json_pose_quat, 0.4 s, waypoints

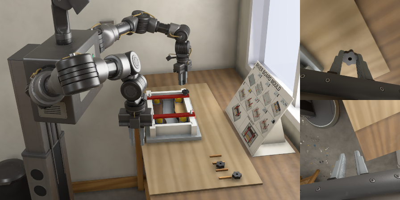R 402 -283 1136, 0 0 -100, 99 14 0, 23. L 434 649 942, 0 0 -100, 48 88 0, 30. Base. Camera 715 -1441 1904, -20 87 -45, 98 20 -4
{"right": {"position": [0.402, -0.283, 1.136], "rotation": [0.002, 0.657, 0.754, 0.001], "gripper": 0.023}, "left": {"position": [0.434, 0.649, 0.942], "rotation": [0.002, 0.246, 0.969, 0.002], "gripper": 0.030}, "base": [0.000, 0.000, 0.000]}

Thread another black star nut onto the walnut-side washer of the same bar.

{"right": {"position": [0.401, -0.285, 1.136]}, "left": {"position": [0.425, 0.544, 0.991], "rotation": [0.001, 0.242, 0.970, 0.002], "gripper": 0.000}}
